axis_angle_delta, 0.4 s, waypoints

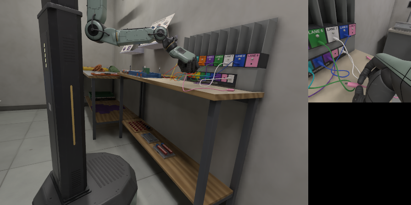R 433 -350 917, 51 3 -86, 5 -100 0, 0, tips 23 42 129, 25 65 131, 8 54 76, -13 51 68. Base. Camera -312 -827 934, 69 69 -23, 72 -69 7

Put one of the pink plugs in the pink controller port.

position: 1.1 -4.6 0.0; rotation: -0.01 -0.01 -1.00 15.4; gripper: 0.1; thumb: 0.1 0.8 -0.4; index: 0.1 -0.8 -0.4; middle: 0.0 -0.1 0.0; ring: 0.0 -0.1 0.0
base: 0.0 0.0 0.0
